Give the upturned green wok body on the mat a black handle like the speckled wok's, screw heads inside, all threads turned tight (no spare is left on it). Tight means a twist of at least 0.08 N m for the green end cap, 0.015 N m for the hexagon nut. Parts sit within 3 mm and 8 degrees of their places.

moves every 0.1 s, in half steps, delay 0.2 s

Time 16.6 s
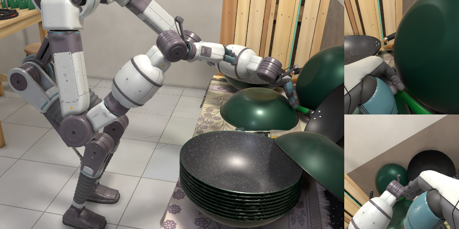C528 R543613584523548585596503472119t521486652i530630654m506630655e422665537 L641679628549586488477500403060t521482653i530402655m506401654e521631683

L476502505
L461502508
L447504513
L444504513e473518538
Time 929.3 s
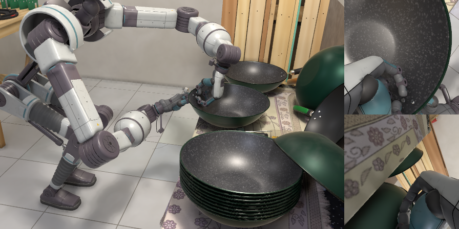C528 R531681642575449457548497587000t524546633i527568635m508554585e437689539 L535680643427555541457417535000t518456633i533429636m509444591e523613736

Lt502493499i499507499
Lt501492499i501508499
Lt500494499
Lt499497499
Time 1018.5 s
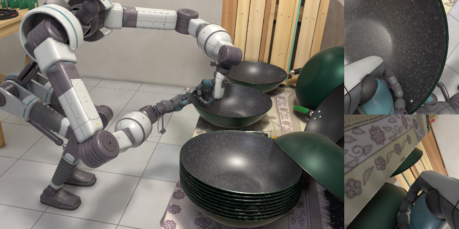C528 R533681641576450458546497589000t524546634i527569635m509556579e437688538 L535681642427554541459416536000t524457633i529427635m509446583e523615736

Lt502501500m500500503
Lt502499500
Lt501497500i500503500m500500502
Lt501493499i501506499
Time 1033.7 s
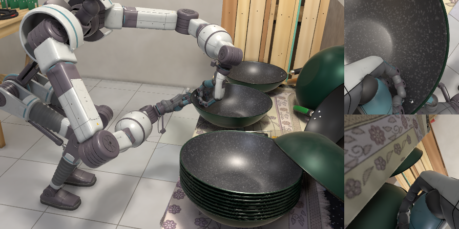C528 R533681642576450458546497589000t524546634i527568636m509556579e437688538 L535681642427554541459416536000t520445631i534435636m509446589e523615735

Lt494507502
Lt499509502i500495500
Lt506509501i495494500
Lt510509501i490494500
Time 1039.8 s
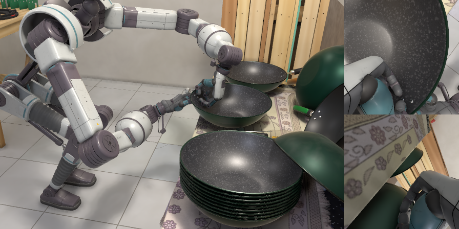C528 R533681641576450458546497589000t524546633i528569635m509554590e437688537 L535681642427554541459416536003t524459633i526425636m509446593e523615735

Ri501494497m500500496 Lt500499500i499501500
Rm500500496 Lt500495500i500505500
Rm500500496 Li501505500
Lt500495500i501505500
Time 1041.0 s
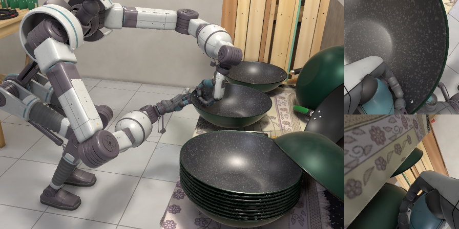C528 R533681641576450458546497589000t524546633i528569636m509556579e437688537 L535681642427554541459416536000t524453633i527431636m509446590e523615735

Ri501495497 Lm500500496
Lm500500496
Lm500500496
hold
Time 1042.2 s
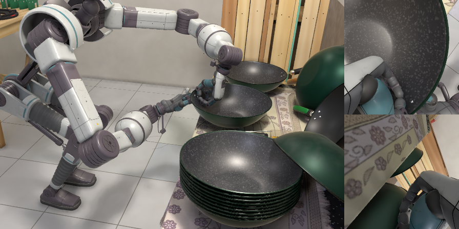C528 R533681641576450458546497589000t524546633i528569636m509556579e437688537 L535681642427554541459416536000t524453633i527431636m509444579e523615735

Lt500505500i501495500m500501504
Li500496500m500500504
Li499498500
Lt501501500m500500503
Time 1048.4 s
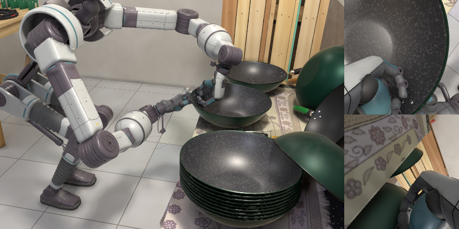C528 R533681641576450458546497589000t524547633i527569635m509555583e437688538 L535681642427554541459416536000t513449633i537434636m509445588e523615735

Lt511506500i491495500
Lt508501499i494500499
Lt504495499i498505499
Lt502491498i500509498
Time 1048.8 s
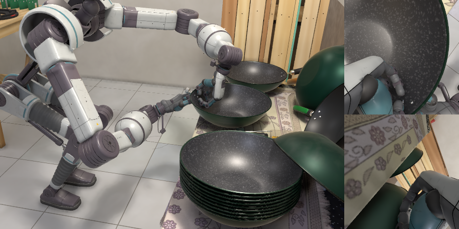C528 R533681641576450458546497589000t524547633i527569635m509555583e437688538 L535681642427554541459416536001t523457633i529426636m509445588e523615735

Lt500491498i501509498
hold
Lt498496499
Lt498496499i502504499
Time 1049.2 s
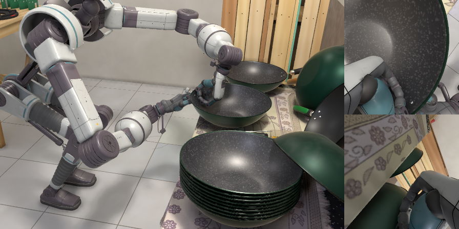C528 R533681641576450458546497589000t524547633i527569635m509555583e437688538 L535681642427554541459416536000t525450632i528434635m509445588e523615735

Lt497496499
Lt497495499i503505499
Lt497494499
Lt497494499i502505498
Li501505498
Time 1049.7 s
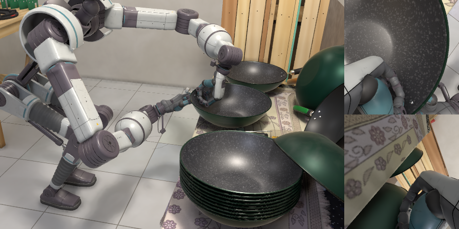C528 R533681641576450458546497589000t524547633i527569635m509555583e437688538 L535681642427554541459416536000t522449632i531435635m509445588e523615735

Lt495501500i503500500
Lt494503501i504498501
Lt493504501i505496501
Lt497505501i504495501
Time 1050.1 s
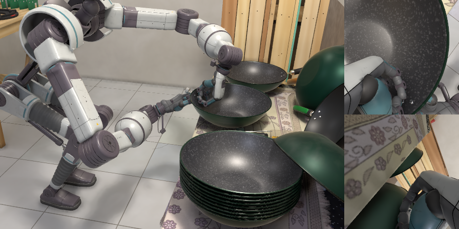C528 R533681641576450458546497589000t525547633i527569635m509555583e437688538 L535681642427554541459416536000t516447633i534437635m509445588e523615735

Rt501502499i501496498 Lt502507500i498494500
Lt509508500i493493500
Lt511507500i490494500
Lt509503500i492498500
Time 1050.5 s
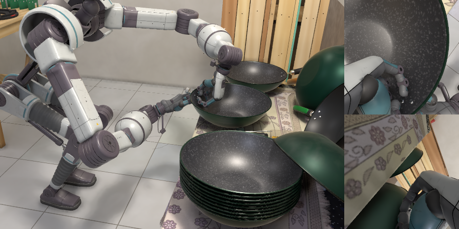C528 R533681641576450458546497589000t525547633i528569635m509555583e437688538 L535681642427554541459416536000t516454633i534429636m509445588e523615735

Lt505497499i496503499
Lt503492498i500508498
Lt501490498i501509498
Lt499493498i501507498
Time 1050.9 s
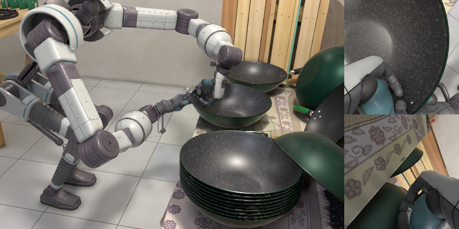C528 R533681641576450458546497589000t525546632i528569635m509555584e437688538 L535681642427554541459416536000t525456633i527428635m509445588e523615735

hold
Lt498497499i501504499
Lt497496499i502504499
Lt497495499i503504499
Lt497495499i503505499
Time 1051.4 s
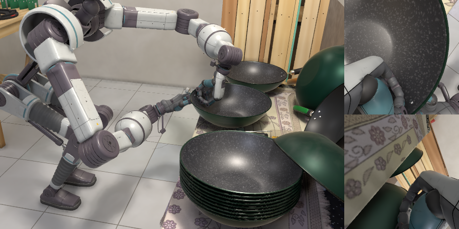C528 R533681641576450458546497589000t525546632i528569635m509555584e437688538 L535681642427554541459416536000t524450632i528434635m509445588e523615735

Lt497494499
Li501506498
Lt499495499i501505498
Lt495502501i504499501
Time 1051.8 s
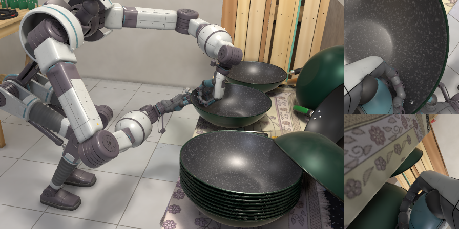C528 R533681641576450458546497589000t525546632i528569635m509555584e437688538 L535681642427554541459416536000t519447632i532436635m509445588e523615735

Lt493504501i505496501
Lt494505501i504495501
Lt499506500i501493501
Lt506508500i495493500
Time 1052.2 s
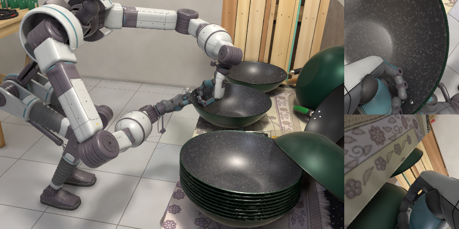C528 R533681641576450458546497589000t525546632i528569635m509555584e437688538 L535681642427554541459416536000t514448633i536435636m509445588e523615735

Lt511507500i491493500
Lt510505500i491496500
Lt507500499i495501499
Lt503494499i498506499
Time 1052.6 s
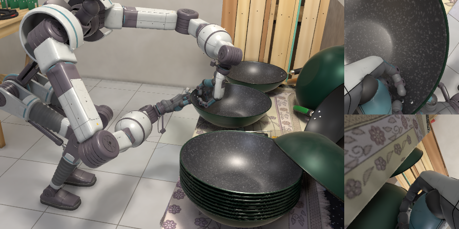C528 R533681641576450458546497589000t525546632i528569635m509555584e437688538 L535681642427554541459416536000t520456633i531427636m509445588e523615735

Lt502491498i501509498
Lt500492498i501508498
Lt499495499
Lt498496499i501504499
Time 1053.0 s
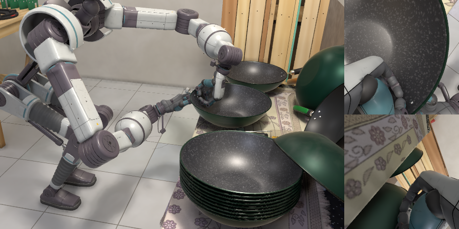C528 R533681641576450458546497589000t525546632i528569635m509555584e437688538 L535681642427554541459416536000t525451632i528433635m509445588e523615735

Lt498496499i502504499
Lt497496499
Lt497495499i503505499
Lt497494498
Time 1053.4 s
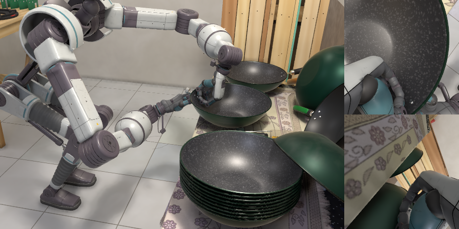C528 R533681641576450458546497589000t525546632i528569635m509555584e437688538 L535681642427554541459416536000t523449632i529434635m509445588e523615735

Li502505498
Lt499494499i501505498
Lt496501501i503499500
Lt493503501i504497501
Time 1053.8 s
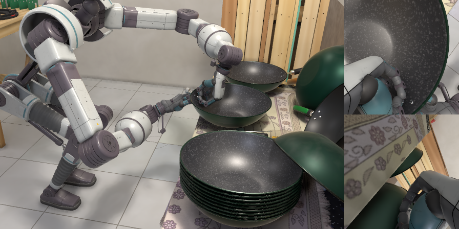C528 R533681641576450458546497589000t525546632i528569635m509555584e437688538 L535681642427554541459416536000t519446632i533437635m509445588e523615735

Lt493504501i504495501
Lt497505500i503495501
Lt503507500i497494500
Lt509508500i492494500
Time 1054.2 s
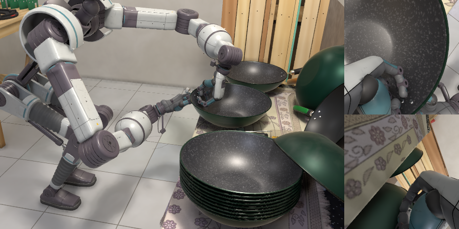C528 R533681641576450458546497589000t525546632i528569635m509555584e437688538 L535681642427554541459416536000t513450633i537433636m509445588e523615735

Lt511506500i490495500
Lt508502500i493499500
Lt505496499i497504499
Lt502492498i500508498
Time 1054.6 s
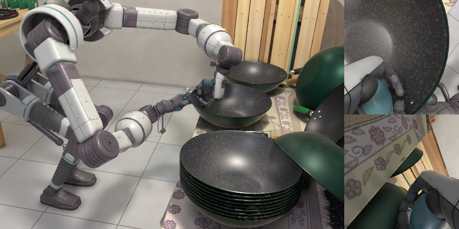C528 R533681641576450458546497589000t525546632i528569635m509555584e437688538 L535681642427554541459416536001t523457633i528427636m509445588e523615736

Lt501491498i501509498
Lt499494499
Li501504499
Lt498496499
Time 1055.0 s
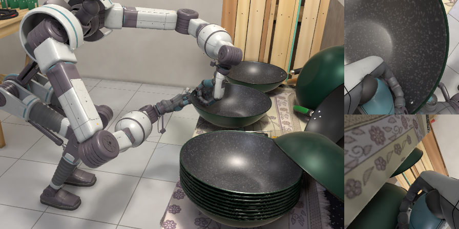C528 R533681641576450458546497589000t525546632i528569635m509555584e437688538 L535681642427554541459416536000t524450632i528434635m509445588e523615735

Lt497496499i502504499
Lt497495499i503504499
Lt497494499i503505499
Li502505498
Lt498494499i501505498
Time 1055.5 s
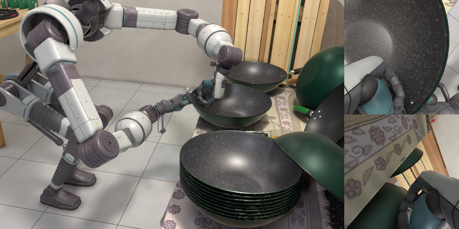C528 R533681641576450458546497589000t525546632i528569635m509555584e437688538 L535681642427554541459416536000t521448633i532435635m509445588e523615735

Li500505498
Lt494502501i504498501
Lt493505501i505496501
Li505495501
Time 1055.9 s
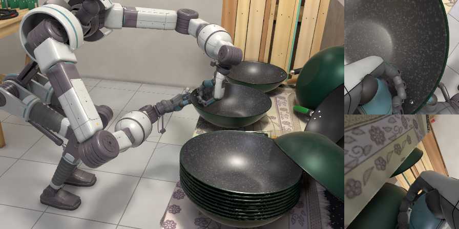C528 R533681641576450458546497589000t525546632i528569635m509555584e437688538 L535681642427554541459416536000t516446633i534437635m509445588e523615735

Lt500507500i500493501
Lt507508500i494493500
Lt511507500i490494500
Lt510504500i492497500
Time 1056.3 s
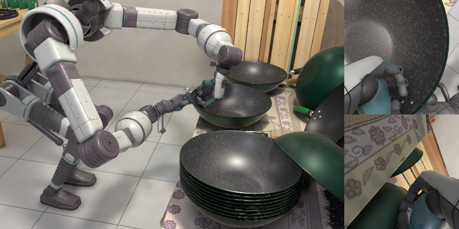C528 R533681641576450458546497589000t525546632i528569635m509555584e437688538 L535681642427554541459416536000t517455633i534428636m509445588e523615735

Lt506498499i495502499
Lt503493498i499507498
Lt502491498i501509498
Lt500493498i501508498
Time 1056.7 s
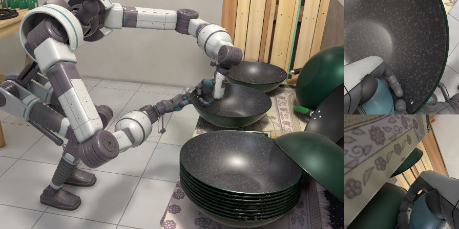C528 R533681641576450458546497589000t525546632i528569635m509555584e437688538 L535681642427554541459416536000t525455633i527429635m509445588e523615735

Lt499496499
Lt498496499i501504499
Lt497496499i502504499
Lt497495499i503504499
Lt497495498
